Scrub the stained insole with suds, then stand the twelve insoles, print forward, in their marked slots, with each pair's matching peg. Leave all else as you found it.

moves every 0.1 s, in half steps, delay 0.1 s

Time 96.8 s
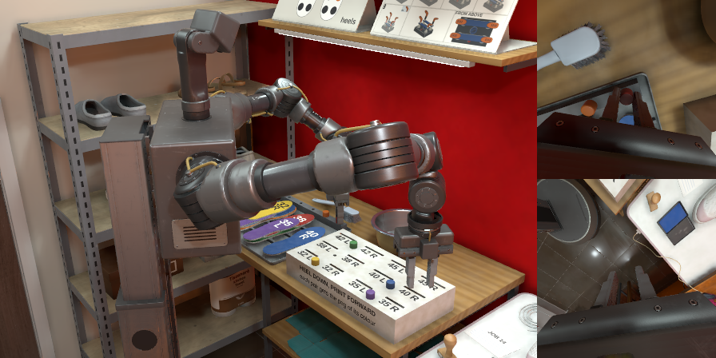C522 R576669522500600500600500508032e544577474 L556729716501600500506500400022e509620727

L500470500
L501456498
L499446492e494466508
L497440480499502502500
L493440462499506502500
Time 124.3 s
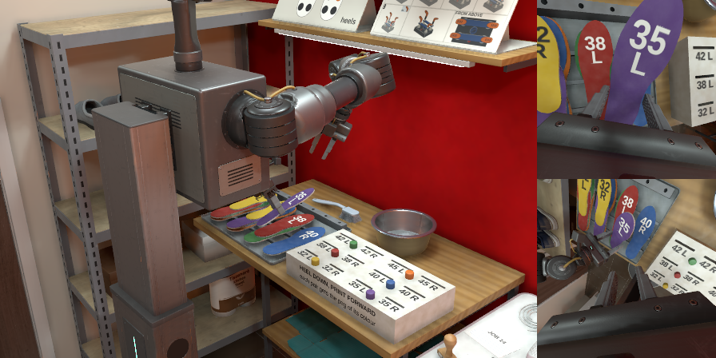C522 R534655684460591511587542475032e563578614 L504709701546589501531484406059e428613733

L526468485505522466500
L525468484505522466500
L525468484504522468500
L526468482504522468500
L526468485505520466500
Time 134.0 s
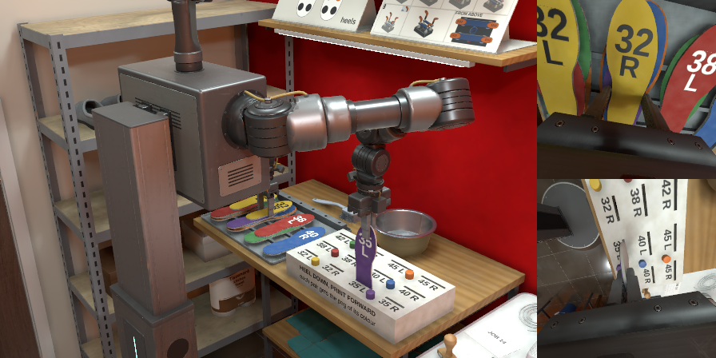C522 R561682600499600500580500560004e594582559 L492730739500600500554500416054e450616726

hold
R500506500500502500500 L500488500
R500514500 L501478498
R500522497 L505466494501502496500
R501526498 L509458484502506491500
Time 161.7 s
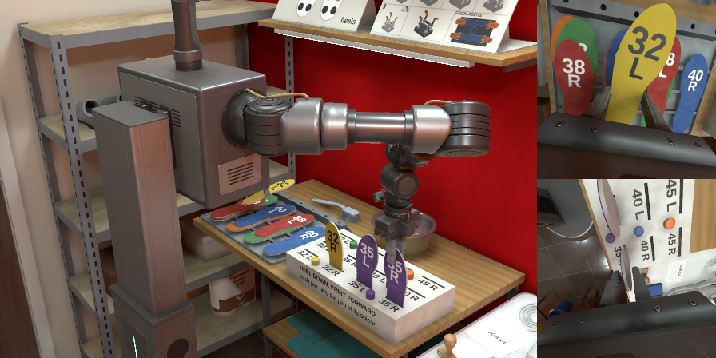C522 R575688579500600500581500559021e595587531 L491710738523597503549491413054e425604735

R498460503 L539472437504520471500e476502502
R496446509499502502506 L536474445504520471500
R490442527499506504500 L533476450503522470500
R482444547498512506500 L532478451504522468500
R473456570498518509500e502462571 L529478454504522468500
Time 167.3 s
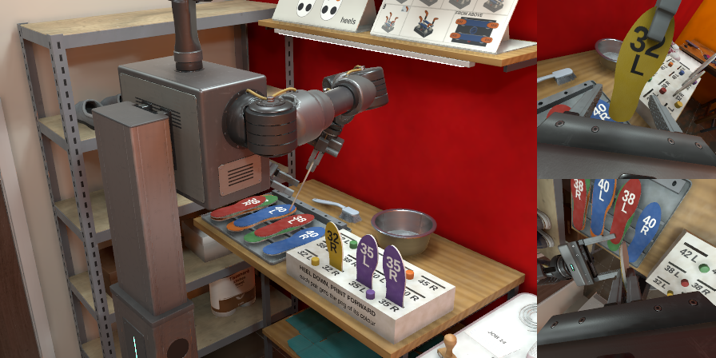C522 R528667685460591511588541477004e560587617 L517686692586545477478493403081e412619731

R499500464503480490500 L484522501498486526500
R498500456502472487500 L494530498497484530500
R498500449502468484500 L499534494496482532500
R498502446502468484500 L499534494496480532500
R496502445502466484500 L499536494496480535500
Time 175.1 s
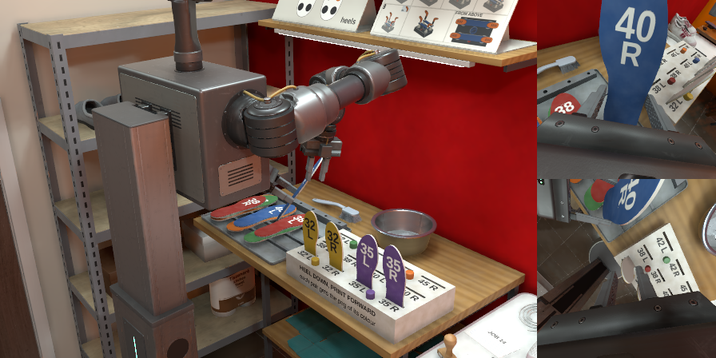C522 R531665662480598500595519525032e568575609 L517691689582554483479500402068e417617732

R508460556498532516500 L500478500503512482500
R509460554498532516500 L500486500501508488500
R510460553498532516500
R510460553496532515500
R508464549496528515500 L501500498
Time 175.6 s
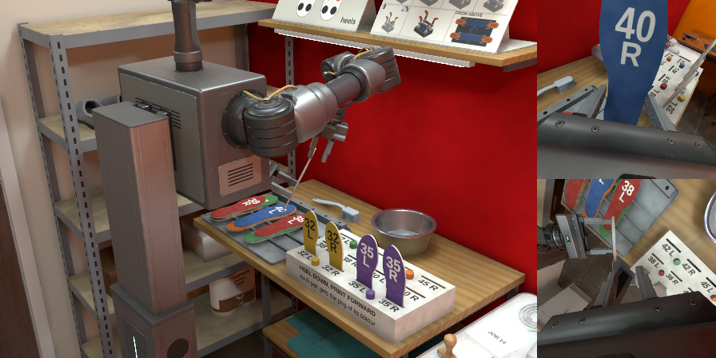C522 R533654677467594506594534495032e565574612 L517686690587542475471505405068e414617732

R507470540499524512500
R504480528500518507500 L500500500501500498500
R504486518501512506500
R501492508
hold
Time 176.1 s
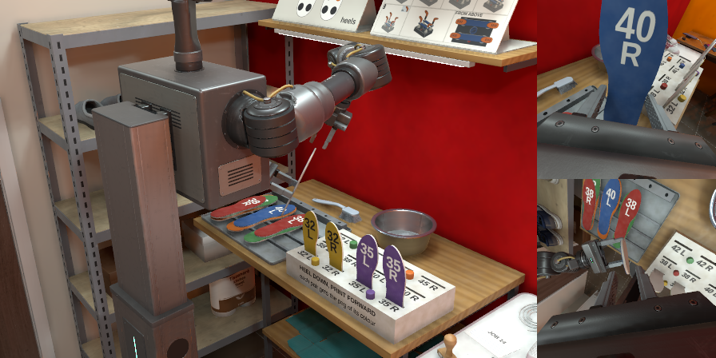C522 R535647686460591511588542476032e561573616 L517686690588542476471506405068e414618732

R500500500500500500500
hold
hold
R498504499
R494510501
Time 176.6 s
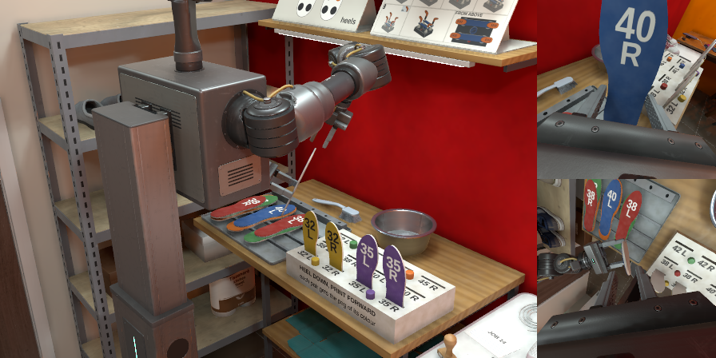C522 R535647687459591512587542476032e560573616 L517686690588542476471506405068e414618732

R490520503
R488526503
R486534505
R484538505
R484536505
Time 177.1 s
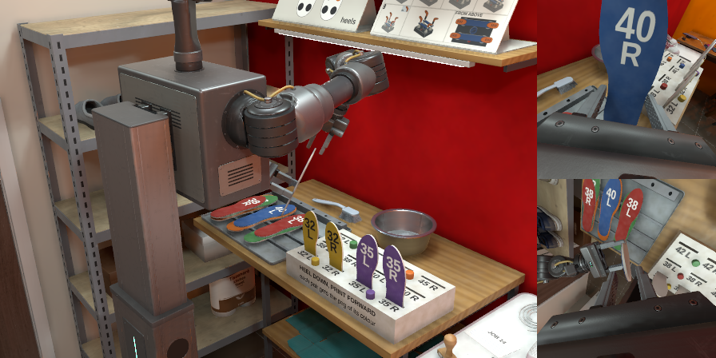C522 R532652687459590512587543476032e560577617 L517686690587542476471506405068e414618732

R485530504
R490520503
R494514501
hold
R498502499
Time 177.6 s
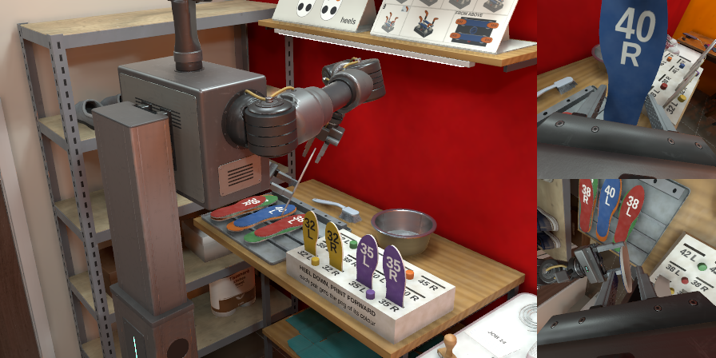C522 R529660688459591512587542476032e558582619 L517686690587542476471506405068e414618732

hold
R500498500500500500468
hold
R500500500
hold
hold
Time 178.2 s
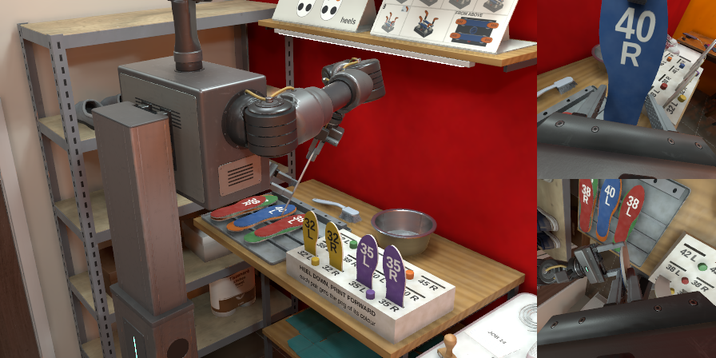C522 R529660688459591512587542476005e558582619 L517686690587542476471506405068e414618732

hold
L500498497500500500518
hold
hold
L500500500
hold
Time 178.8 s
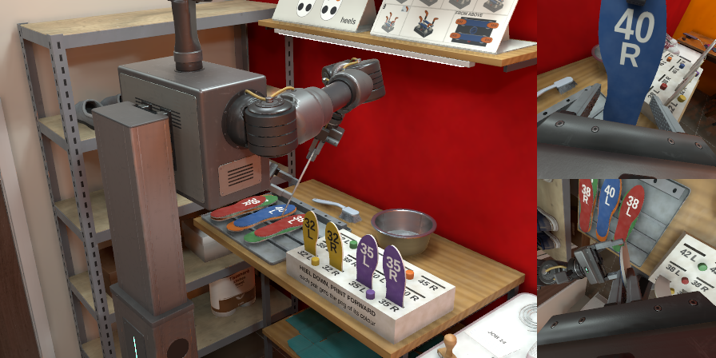C522 R529660688459591512587542476004e558582619 L517686689588542476471506404086e414618732

hold
L494498501
L486494505499500502500
R502498494 L476494512499498504495
R509498484500496497500 L470496517498494509500
R518498469501492496500 L468504526496488515500
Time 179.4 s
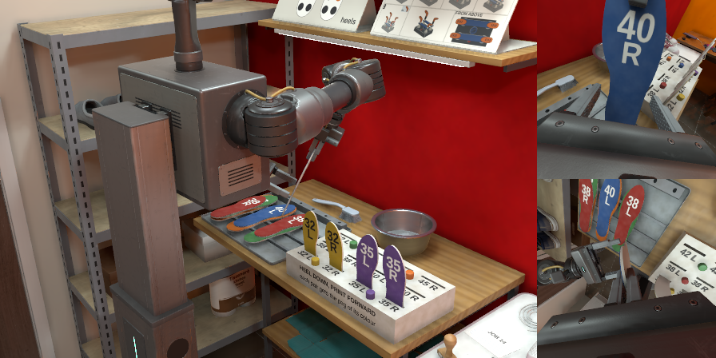C522 R529660688459591512587542476004e558582618 L515685690587543476471505404086e411616732

R529498452502488494500 L470512533494484521500
R542496434500484493500 L474520535494480525500
R551496418502480491500 L480526537494478528500
R554496411503476490500 L482530537494478528500
R557494408501476488500 L481530538493476530500e518474509
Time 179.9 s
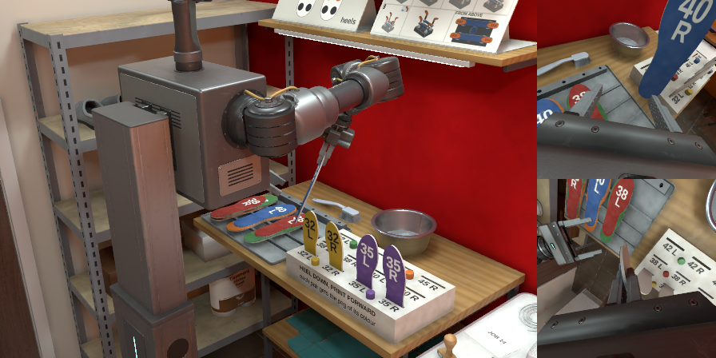C522 R536659677463593508592538486004e569579608 L507688698581556485484497401081e406611733

R557494408501476488500 L478530539493476530500
R555494409501476488500e539466434 L480530537494478531500
R554496408501476488500 L480530537494478531500
R557494408501476488500 L478528539493476530500
R557494410501476488500 L478528539493476530500
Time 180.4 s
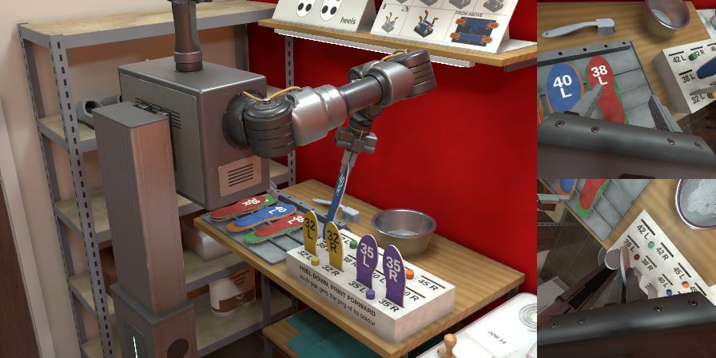C522 R553658650473596503596526509004e582572589 L501697710564577498510489401081e412605735

R555494409500476490500 L478530539493478530500
R555494409501478488500 L478530539494478531500
R557496408501478488500 L476532539493476532500
R558494409501476488500 L476530539493476532500
R557496410501476488500 L474530538493478530500
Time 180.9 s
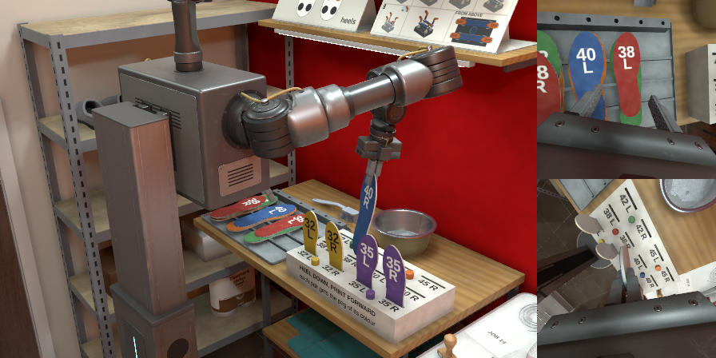C522 R566657628482598501594517528004e590566568 L496705719543590503531488406081e421602736

R557494410501476488500e511480416 L474530541493478530500
R554494411501476488500 L474530541493476530500
R552496414501478488500 L477530538493478530500
R550500420501480488500 L478534533494480528500
R542506434502484491500 L482536527496482522500
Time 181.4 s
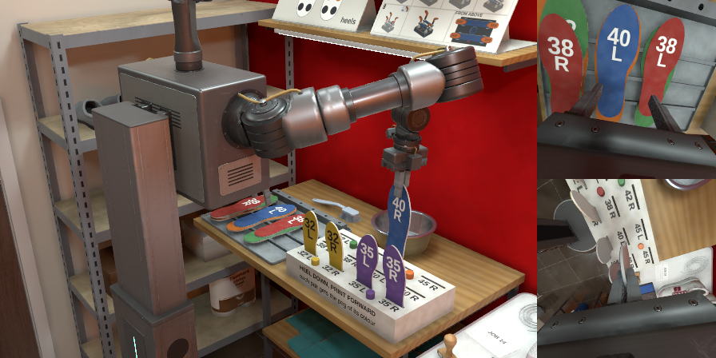C522 R583655602494600500586505551004e593563546 L488714731514599502555494417081e433603734

R532512451500488493500 L484538521497488518500
R519516472499492494500 L489532514499492512500
R508520486 L494528508
R502518494500498500500 L498518503
R501514498 L497508500500500500500
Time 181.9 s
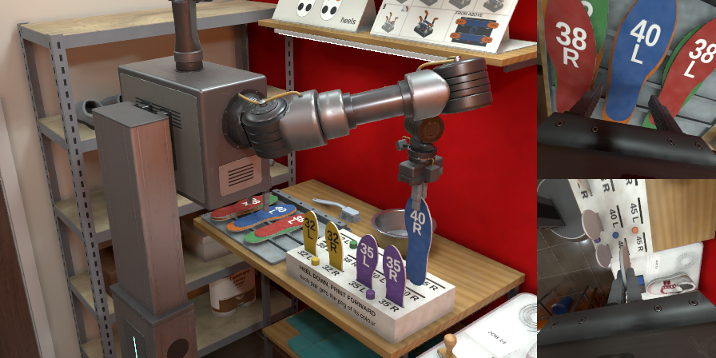C522 R590658591500600501581500559004e593566534 L485722735500600500564500423081e442609731

R500508500 L500500500
hold
hold
L500500500
hold
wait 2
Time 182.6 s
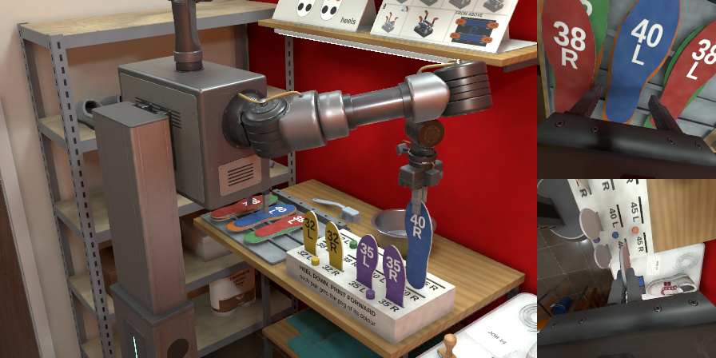C522 R590661590499600501580500559004e593567534 L485723736500600500564500423081e442610731

R500504500 L500504500
R500508500 L500510500
R502512501 L500512500
R500512503 L500510500
R499510502 L500510500
R500510500 L500512500e508504496
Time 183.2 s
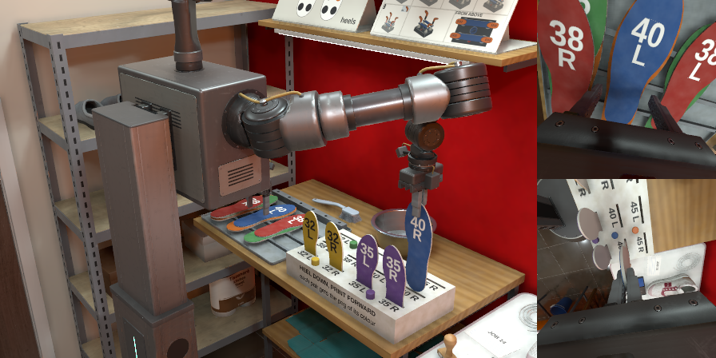C522 R591663591499600501580500559004e594568535 L485726736500600500564500423081e442611730

R500510500 L497512500
R500512500 L499512502
R500510500 L498512499
R498510499 L500512500500502500500
R498510499 L500510500
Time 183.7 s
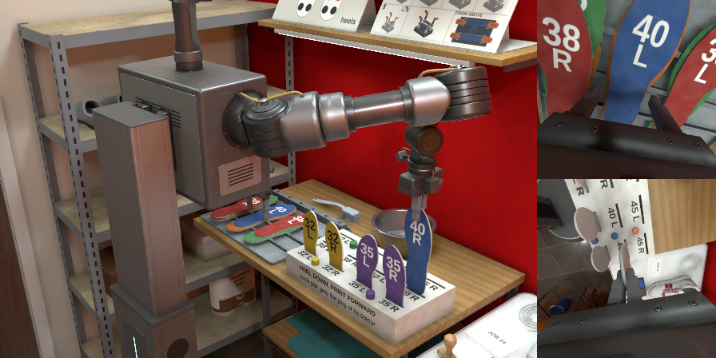C522 R591666591499600501580500559004e594570536 L485729736500600500564500423081e444613729

R498512499 L500510500
R500512500 L501510498
R500510500 L500512500
R500510500e500500507
R500510500 L498502499500500500480
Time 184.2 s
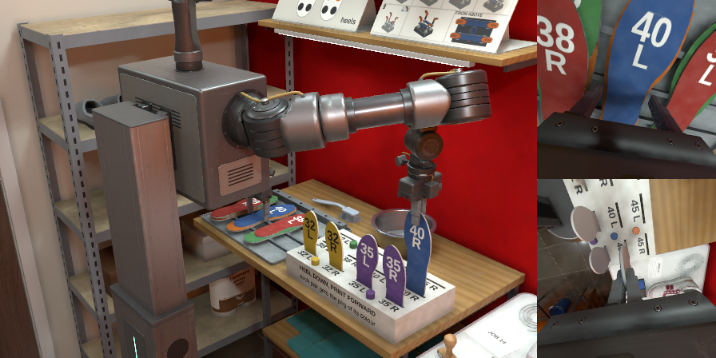C522 R591669591499600501580500559004e594572536 L485732736500600500564500423081e445615728

R500510500
R500510500
R500512500
R500512500
R500510500 L499500502500500500492
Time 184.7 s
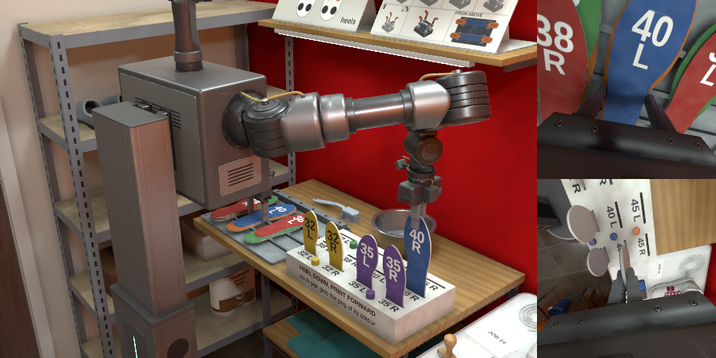C522 R591672591499600501580500559004e594573537 L485732736500600500564500423068e445616728

R500508500
R498506499 L500500500
hold
hold
hold
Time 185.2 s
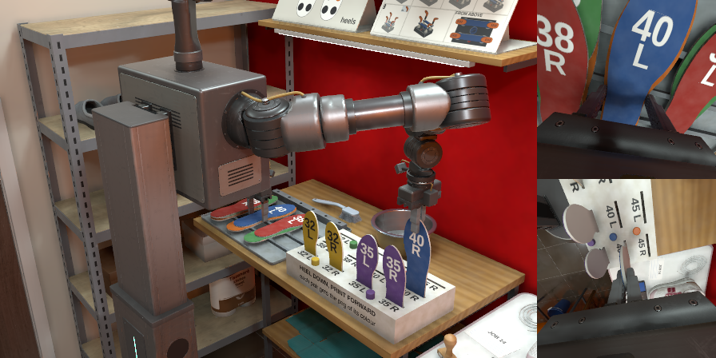C522 R590674591499600501580500559004e595574537 L485732736500600500564500423068e445616728

R500504500 L500488500
R500510500 L501478498
R500520500 L505466494501502496500
R500526500 L510458487502506491500
R500522500 L518450479504510485500
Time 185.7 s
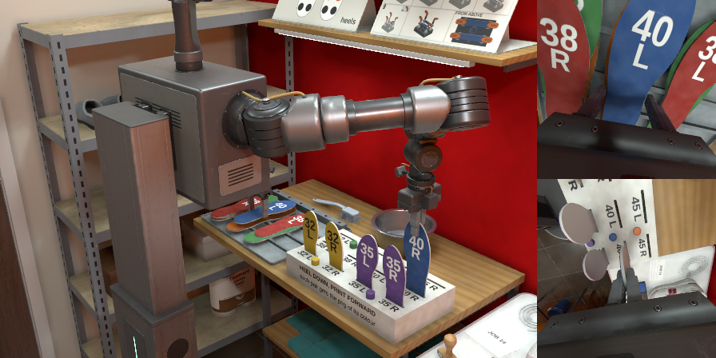C522 R591677591499600500580500559004e595576538 L485727735502600500563499422068e443613729

R500516500 L526450469504514478500
L530456463505518474500
R498502499500500500522 L531462458504522471500
L534462455504522468500e460486510
R500498500 L536462455504522468500
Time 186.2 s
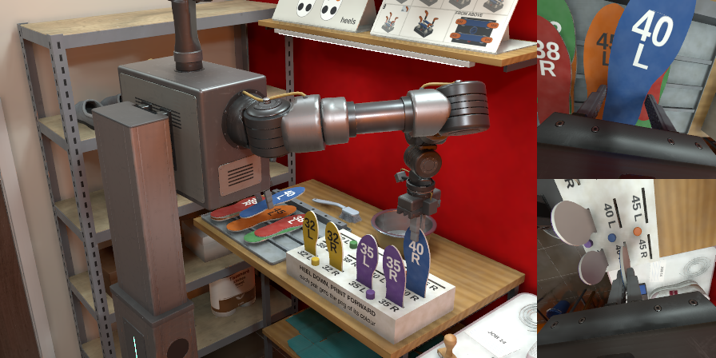C522 R591680591499600501580500559004e595578539 L492716727521598503551492414068e433606734

R500488500 L536464455504522468500
R500478500 L534464455504522468500
R499462502 L530464457504520468500
R494448508500502500506 L531464458504520468500
R486442522499506502500 L530466460506522469500
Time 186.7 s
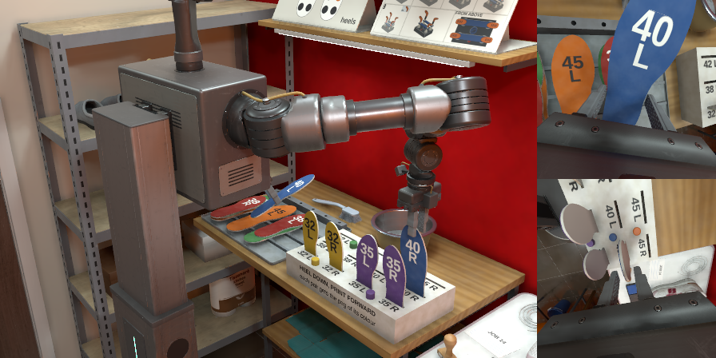C522 R591675591499600501580500559026e595576538 L501706715548588500529484406068e423605735

R477446538498512506500 L529468462506522469500
R466456559498516509500e495468556 L529468462505522466500
R457468575497520510500 L528468463505522466500
R448476586496524512500 L526466465504522468500
R443482592498526513500 L526466462504522468500
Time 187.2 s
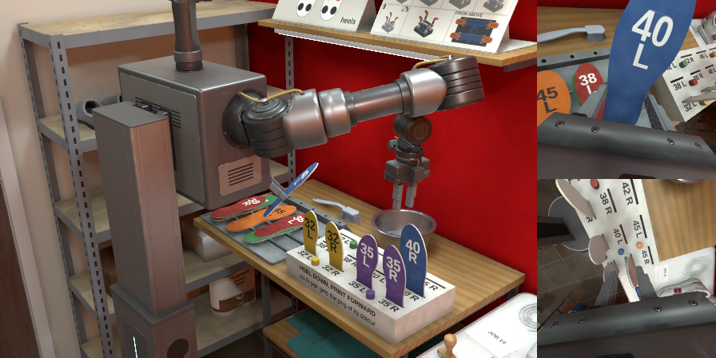C522 R582662605493600500588506548032e594568548 L510697704572569491502485401068e415610734

R445484591498524513500 L524466461504520468500
R443482592498526513500 L524466461506520469500e499520494
R443482592498526513500 L522470464506518472500e505514496
R443482592498526513500 L518476469504516475500e504516495
R445482594499526512500 L514482478500512483500
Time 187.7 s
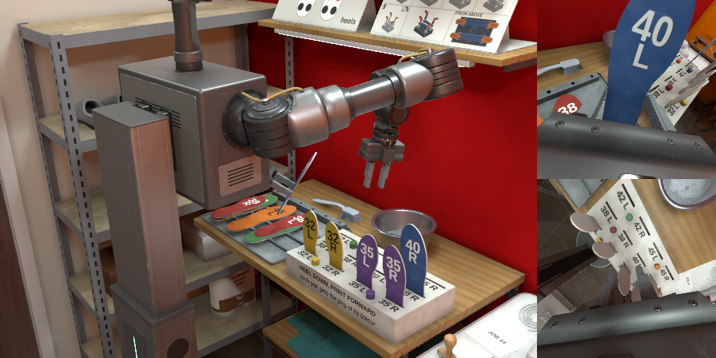C522 R568658627482598500595517527032e590568571 L516689695584550481483491402068e414615733

R442482594499526512500 L508488486501508488500
R442482594499526514500 L503494492
R445482594499524514500
R446482592499524512500
R443482592499526512500
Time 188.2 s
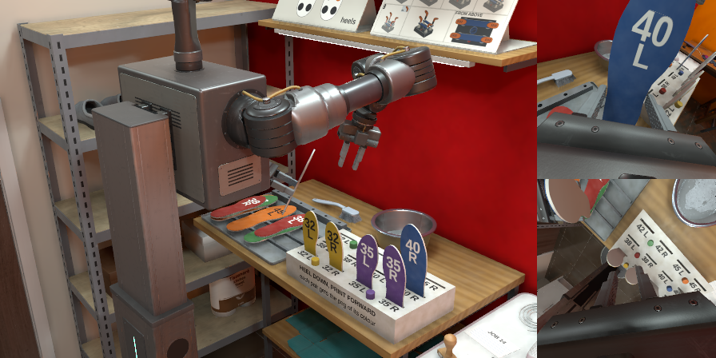C522 R552653655470595503595530502032e581571590 L518686692587542476476494403068e414617732

R444480595499526512500
R446482592499524512500
R452484581499522512500
R460486567498520509500 L500498500500502500500
R471490548500514507500
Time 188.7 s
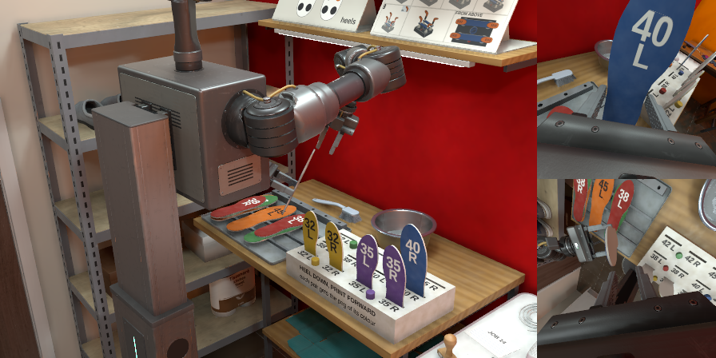C522 R538648678461592509590540480032e568573609 L517686692587542476476494403068e414617732

R482494531502508504500
R492496514502504501500
hold
hold
hold
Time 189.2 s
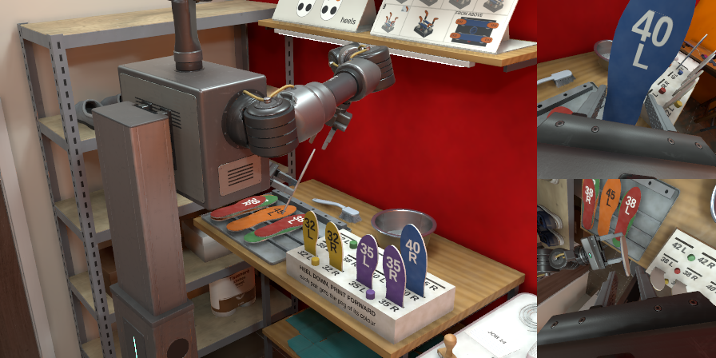C522 R534647684459591511587542475032e563574614 L518686692587542475475494403068e414616732

R497508500
R493516502
R488526503
R484536505
R481542506
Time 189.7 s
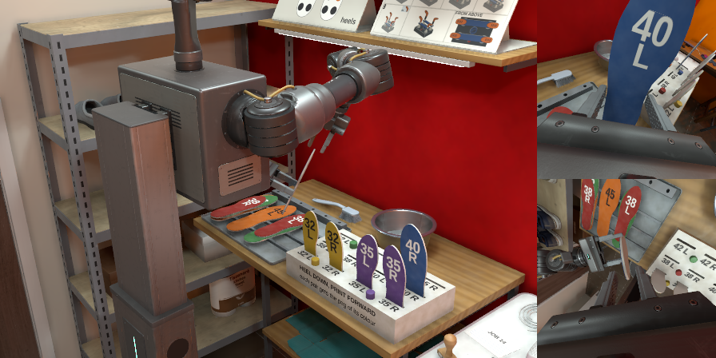C522 R532651685459591511587542476032e562576615 L518686692587542475475494403068e414616732

R481540506
R485530504
R490520503
hold
hold
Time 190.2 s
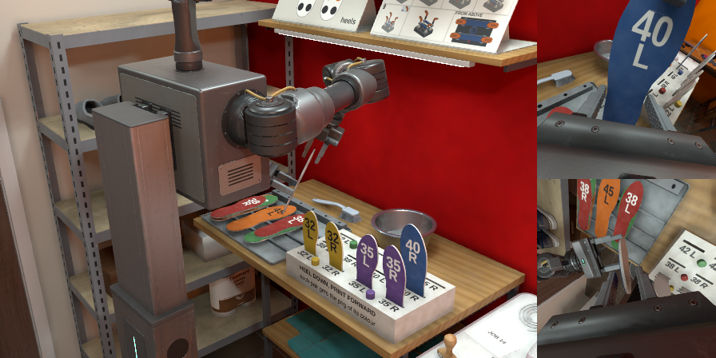C522 R529659686459591511587542476032e560582617 L518686692587542475475494403068e414616732

R500500500
R500500500500500500468
hold
hold
hold
hold
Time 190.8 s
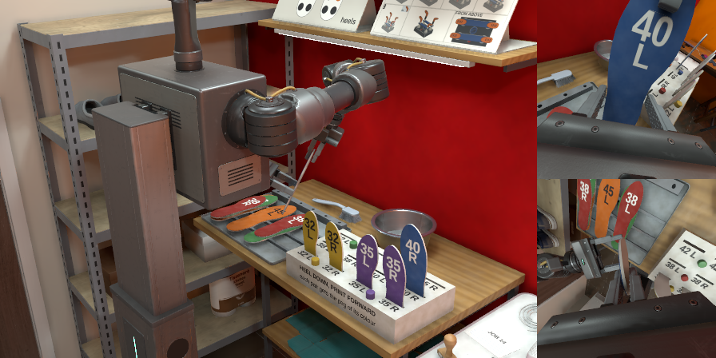C522 R529659686459591511587542476011e560582617 L518686692587542475475494403068e414616732

hold
L500500500500500500518
hold
hold
L498500499
hold
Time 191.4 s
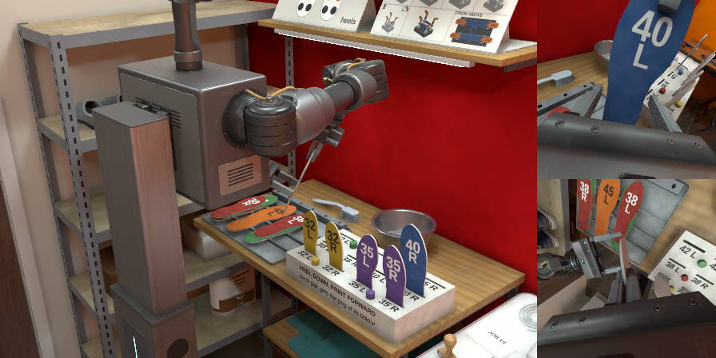C522 R529659686459591511587542475004e560582617 L518686692587542475475494403080e414616732

hold
L496498502
L486494505
R503498492500498500500 L474492511499496504492
R509498482500494497500 L464496518500494510500
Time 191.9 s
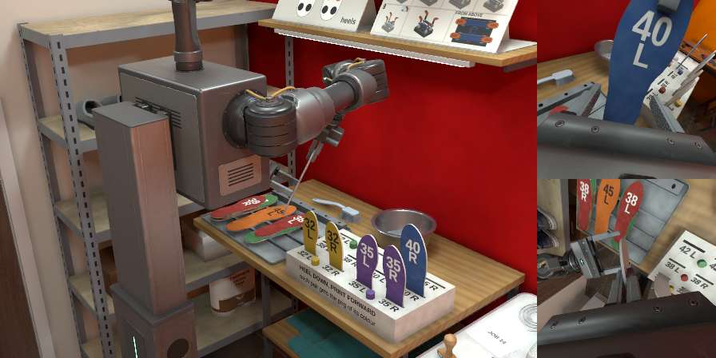C522 R529659686459591511587542476004e560582617 L517686692587542475475494403086e413616732

R521498466502490494500 L460502527498490516500
R530498447502482491500 L458510536496486522500
R544496428503476490500e546468452 L462518541497484528500
R553494412502470487500e550462443 L462524544497482530500
R559492404502468484500e548464439 L465526544498480533500
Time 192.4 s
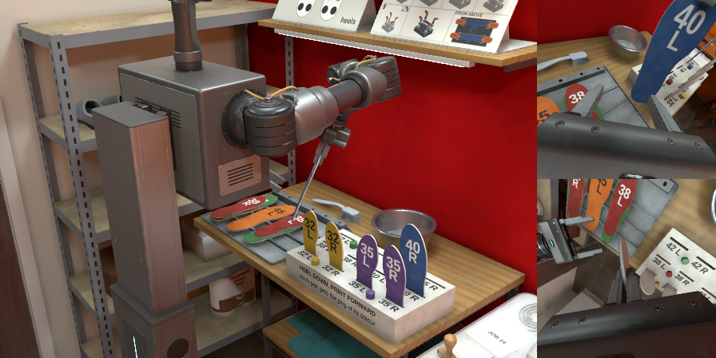C522 R535659675464593508592536488004e568578610 L506687700581556483487489401078e405609734

R560494403502466484500e545466436 L464528545496480535500
R560494400502466484500e543468432 L464528545496480535500
R559494402502466484500 L464526545496480532500
R560494403503466482500 L464526545496480532500e525472506
R559494404502466484500 L463526542498482533500
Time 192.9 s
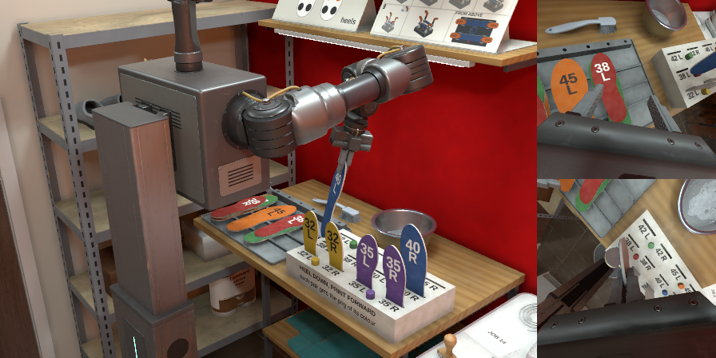C522 R551657650477597502596522518004e581569591 L496694712563577494509485402078e405602735

R559494404502466484500 L461526546498482533500
R559494407502468484500 L456530549496480535500e513496502
R558494409502468484500 L450534557496480535500
R552496417502470484500 L445536564496480532500
R545504426501476486500 L439538572496480532500
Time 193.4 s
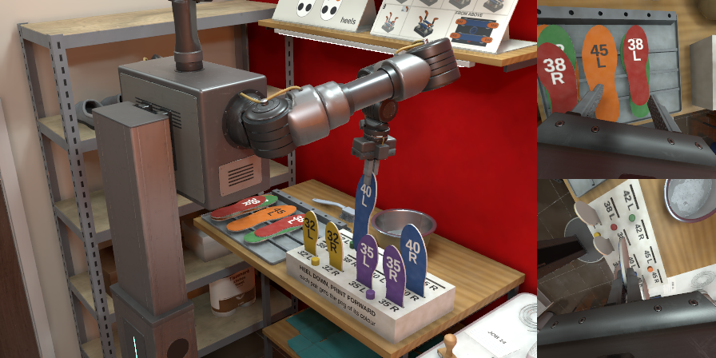C522 R567656625492600500588507547004e588563571 L485702725538592500531487406078e410599736

R536512442500482490500 L435542574496480535500
R527518460499488494500 L437544575498482533500
R517522478 L440546570497482530500
R508520489 L448546559498486526500e532532494
R504514495 L461544546498490519500
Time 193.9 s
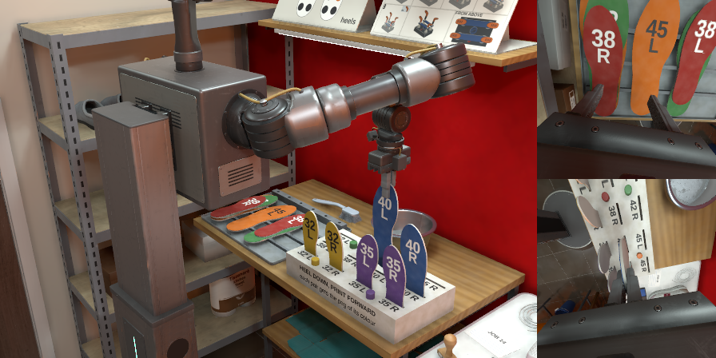C522 R575659611500600500580500559004e592564558 L468713744510599501549495413078e417601736

R501506498 L475538526499494512500
R500502497 L488528513501496506500
L495518504
L500508500502500501500
hold
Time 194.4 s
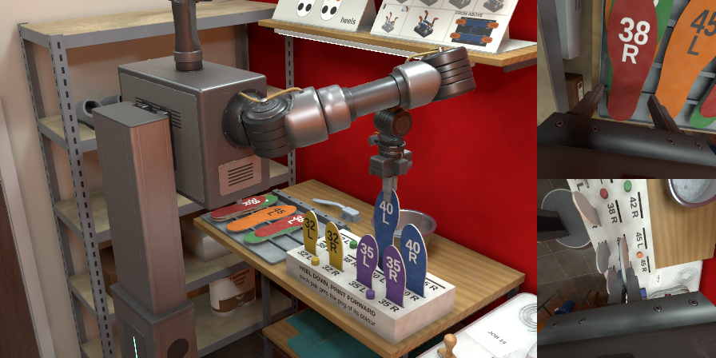C522 R576661610500600500581500559004e592565558 L462722751500600500555500416078e422608735

hold
hold
L500498500
hold
hold
hold
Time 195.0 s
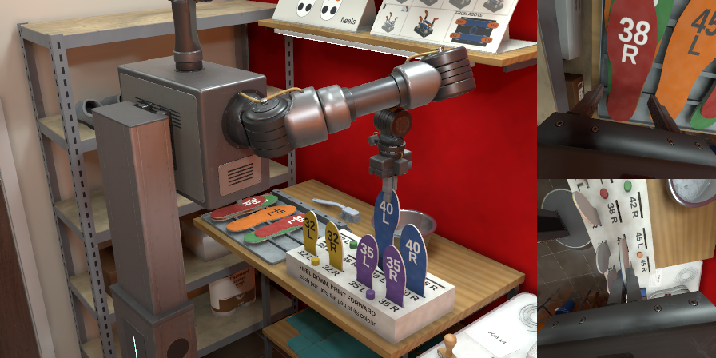C522 R576661610500600500581500559004e592565558 L462722751500600500555500416078e423608735

R500502500 L500502500
R499506502 L500508500
R500510503 L500512500
R500510503 L500512500
R500510500 L500510500
R500512500 L500510500
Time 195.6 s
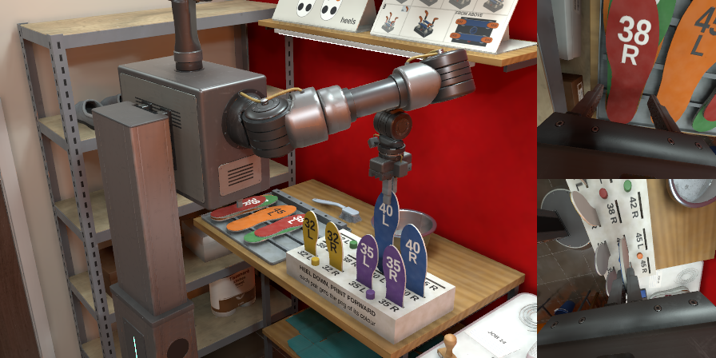C522 R576663611500600500581500559004e592566559 L462725751500600500555500416078e424609734

R500512500 L500510500
R500510500 L501510498
R500510500 L503512500
R500510500 L500512500
R500510500 L500512500
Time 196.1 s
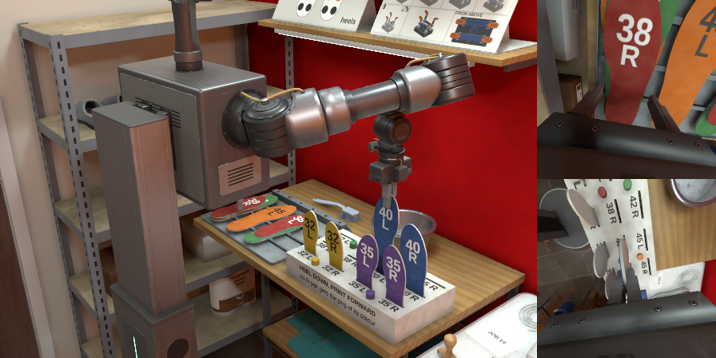C522 R576666611500600500581500559004e593569559 L463727751500600500555500416078e425611733

R500510500 L500510500
R498512499 L500510500
R500512497e499502504 L498510499
R501510498 L500508500
R500508500 L500504500
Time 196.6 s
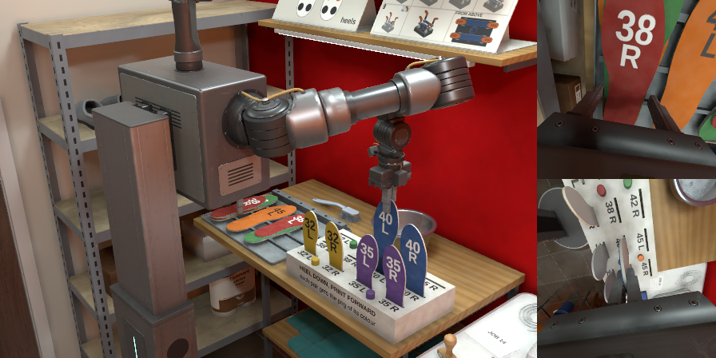C522 R576669611500600500581500559004e593570560 L463730751500600500555500416078e426614733

R500510500 L500502500498500499480
R500512500 L500500500
R500512500
R500510500
R500510500
